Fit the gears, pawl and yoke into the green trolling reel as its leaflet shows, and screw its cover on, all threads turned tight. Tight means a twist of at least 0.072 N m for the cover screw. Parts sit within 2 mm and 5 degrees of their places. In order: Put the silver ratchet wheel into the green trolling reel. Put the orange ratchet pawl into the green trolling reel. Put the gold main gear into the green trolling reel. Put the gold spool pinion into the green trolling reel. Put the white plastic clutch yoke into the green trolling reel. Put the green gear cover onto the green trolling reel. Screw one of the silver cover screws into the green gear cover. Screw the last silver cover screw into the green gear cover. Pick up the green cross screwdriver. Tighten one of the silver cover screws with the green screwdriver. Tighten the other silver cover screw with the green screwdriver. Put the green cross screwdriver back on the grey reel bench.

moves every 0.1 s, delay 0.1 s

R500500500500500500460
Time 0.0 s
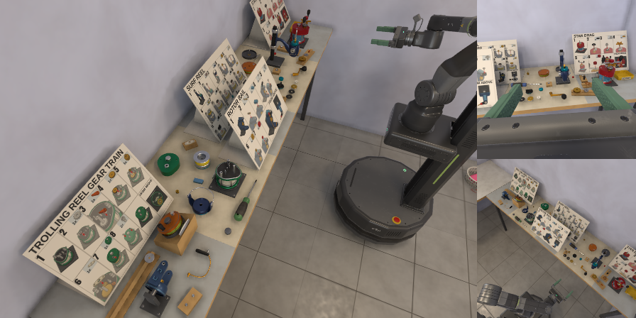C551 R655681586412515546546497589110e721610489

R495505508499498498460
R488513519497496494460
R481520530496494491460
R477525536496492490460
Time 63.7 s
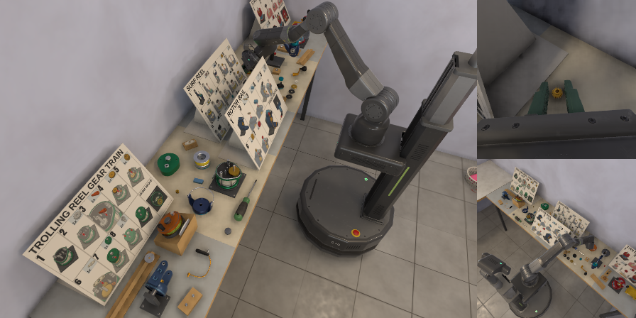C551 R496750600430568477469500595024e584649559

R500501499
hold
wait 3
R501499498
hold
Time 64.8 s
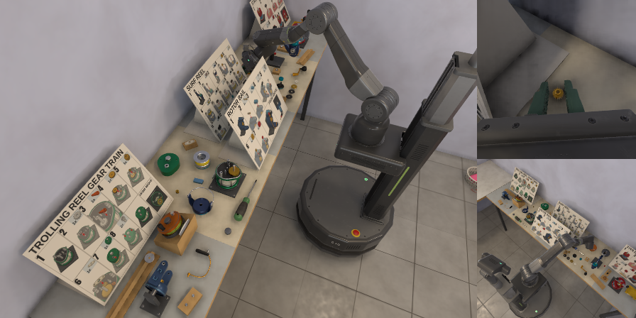C551 R496751599430568477469500595024e583649559

hold
hold
hold
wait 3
R500493499
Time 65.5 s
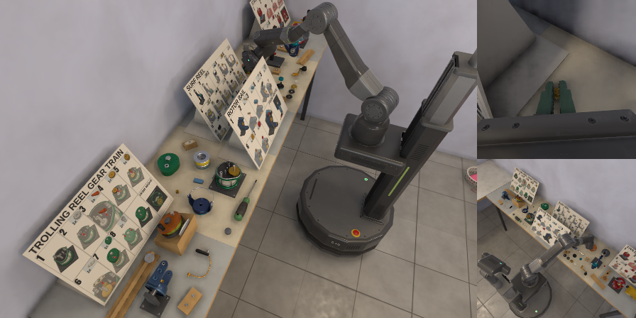C551 R496751599430568477469500595008e583649559

R500483499
R502474499501499500500
R504468499503496499500
R510472499509490498500
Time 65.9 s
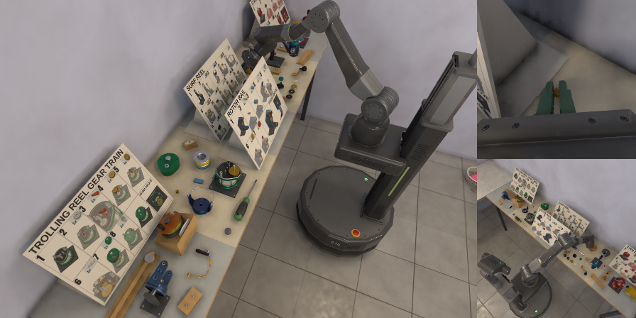C551 R496745600430568477468499595008e585646557

R516481500516483497500
R520489500518478495500
R521493499518477494500
R521493498518477494500
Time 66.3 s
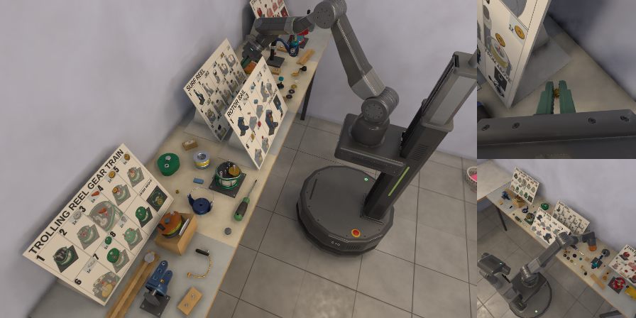C551 R502736600440576476446483583008e589640553

R521493496518476494500
R520491494517475493500
R519490491515475492500
R518488489515476491500
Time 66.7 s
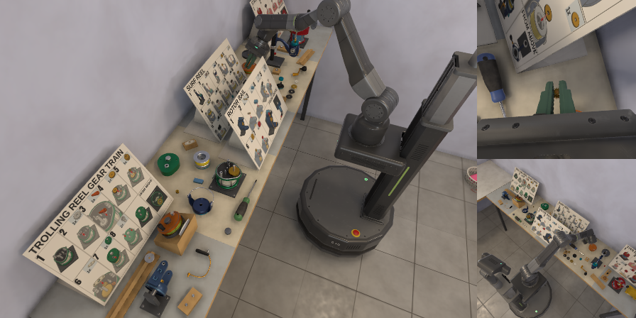C551 R511733598456587479419471551008e591635549

R518486488515476491500
R517485488514475490500
R516485490513475489500
R515485492513476489500
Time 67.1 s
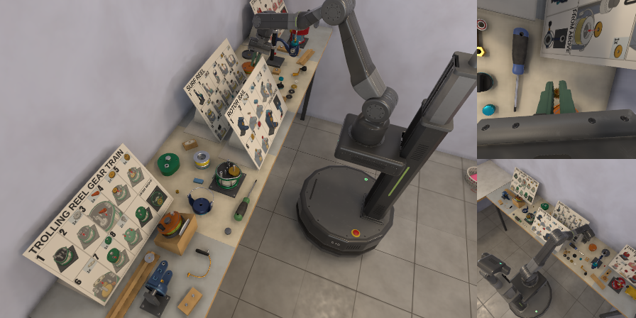C551 R520726593479597488402479505008e592629539

R515486494513476488500
R513485496512476487500
R512485498511476485500
R510485499509478484500
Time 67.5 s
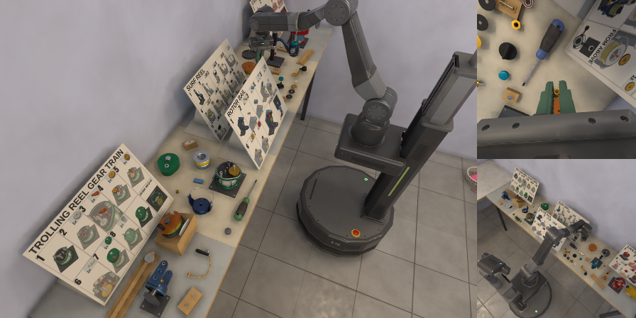C551 R526720591500600503406501466008e591627533

R508485499507480484500
R507487500505484485500
R505489499503488488500
R503493499502493492500
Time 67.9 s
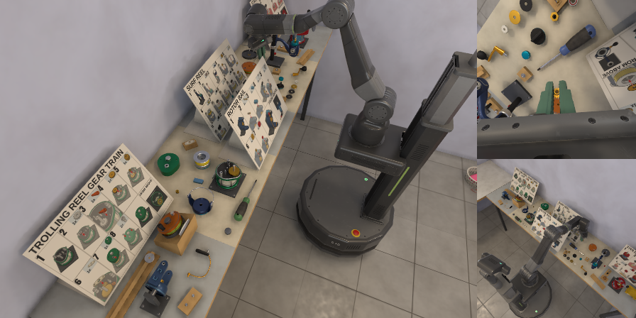C551 R529714591519597514421523444008e588629531

hold
hold
hold
hold
hold
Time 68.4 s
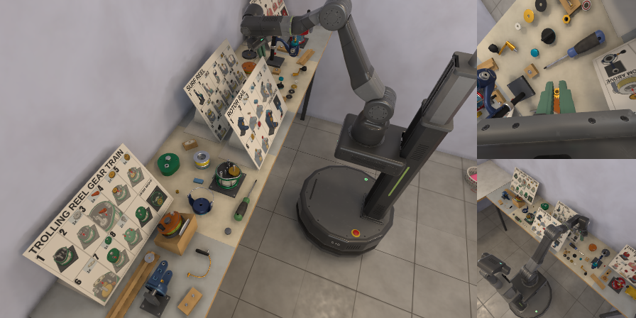C551 R529713591525595517426530440008e587629530

R501500500
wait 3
B500502500
B501508500
B502515500
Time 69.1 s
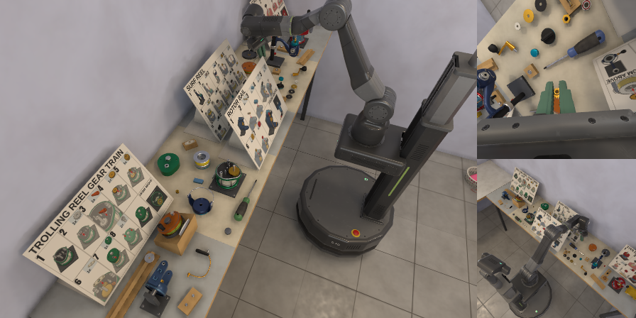C551 R529713591525596517426530440008e587630530

B503521500
B504528500
B505534500
B505540500
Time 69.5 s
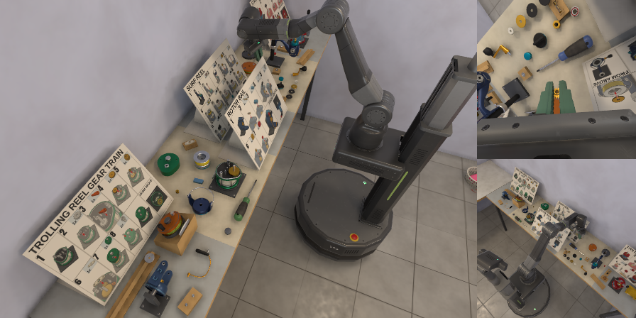C551 R524713583525596516426529440008e582630522

B506546501
B507551501
B507555500
B508559500
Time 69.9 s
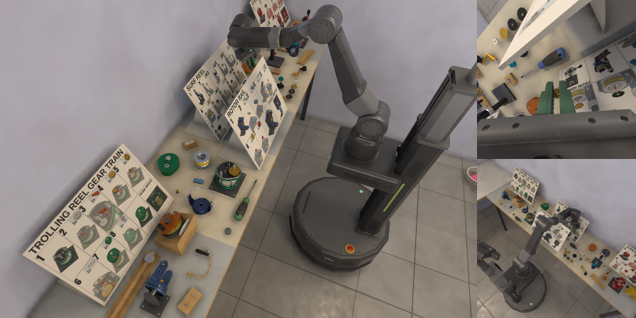C551 R512713563525596517426529439008e568630499

B508562501
B509565501
B509567500
B509569500
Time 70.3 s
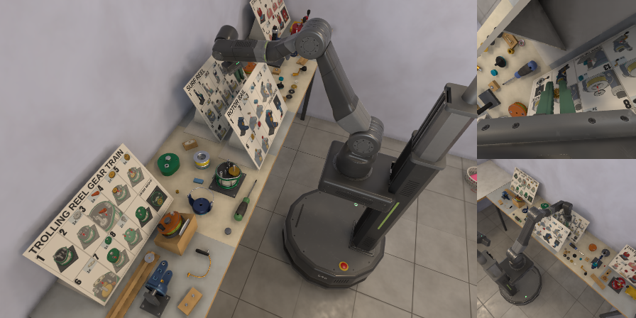C551 R500713541525596517426530439008e557630481

B509570501
B509570501
B509569500
B509568500
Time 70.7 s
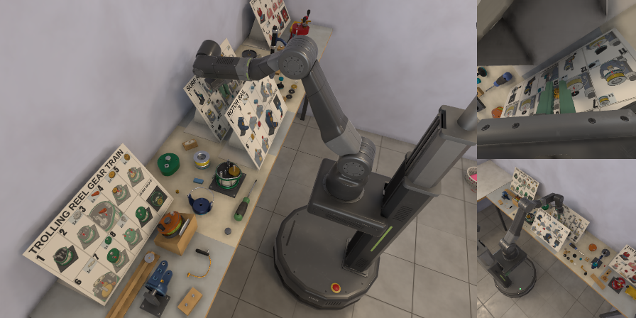C551 R483713514525595517426530439008e541630453

B509566501
B509563501
B508560500
B507557500
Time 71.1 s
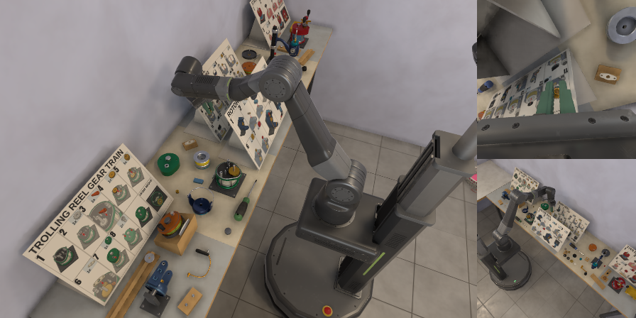C551 R466713485525595517426530439008e523630422

B507552500
B507547501
B506542501
B505536500
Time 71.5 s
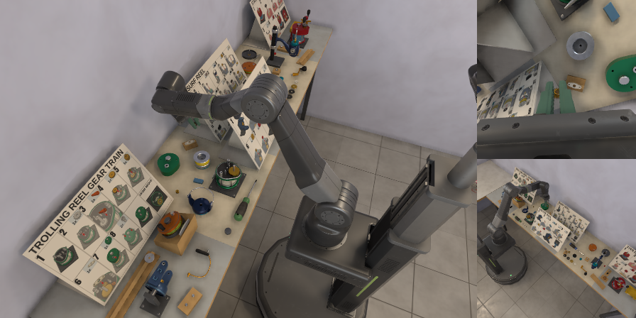C551 R456713467525595517426530439008e514630407

B504530500
B503524500
B502517500
B501510500
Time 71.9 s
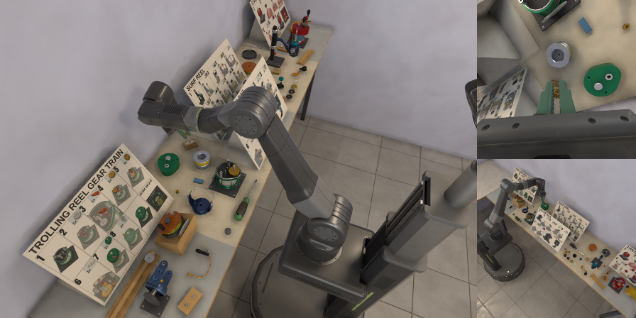C551 R449713455525595517427530439008e507630395

hold
hold
R502499500500499499500
R507498496499494494500
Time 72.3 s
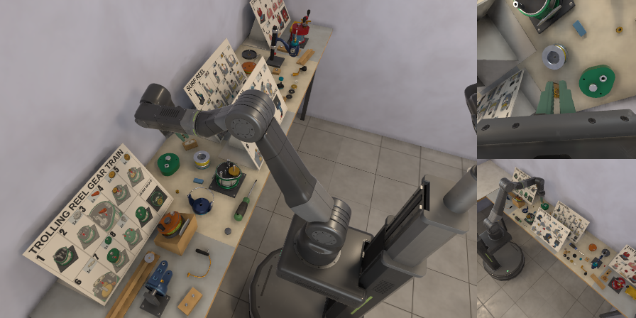C551 R448713453525595517427530439008e505630393

R513498493499489489500
R517497491498484485500
R520496490497480483500
R522497489496477482500
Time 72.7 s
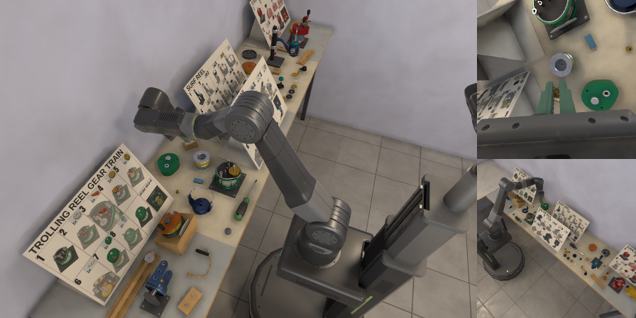C551 R453712450538590520447539425008e505629390

R523497489496475482500
R523498488496475482500
R523499488497475481500
R523500489497475481500
